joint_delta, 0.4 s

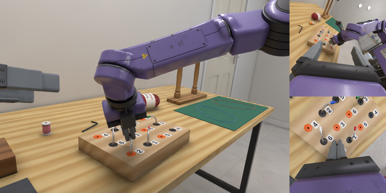R joints 98 -22 53 46 68 96 56, 579 64 86, 31 -38 -87, -37 -89 26, 5. L joints 134 56 13 86 53 -84 106, 540 283 237, 18 -96 -21, -89 -25 39, 94. Torso joints 738. Camera 157 337 327, 77 -58 -26, -59 -81 6

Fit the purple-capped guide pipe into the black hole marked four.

R508502503505502505497517
